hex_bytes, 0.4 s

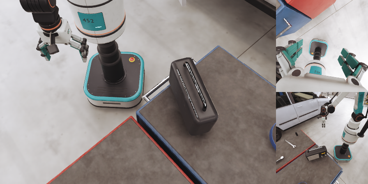R -281 671 510, 0 100 0, -100 0 8, 120. Camera 862, -4 88 47, 100 5 0

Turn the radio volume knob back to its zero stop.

7D87A381F7D182A7C6004
